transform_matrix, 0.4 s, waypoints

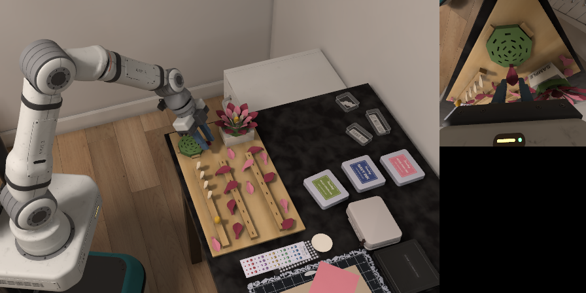R 491 282 60, 46 -16 -87, 35 94 1, 26. Base. Camera 642 -741 1258, -7 64 -76, 100 9 -2
matrix: -0.813 0.352 0.463 0.491 0.313 0.936 -0.162 0.282 -0.490 0.013 -0.871 0.060; gripper: 0.026
base: 0.000 0.000 0.000

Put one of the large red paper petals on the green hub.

matrix: -0.816 0.344 0.464 0.491 0.306 0.939 -0.158 0.283 -0.490 0.013 -0.871 0.053; gripper: 0.023
base: -0.001 0.000 0.000
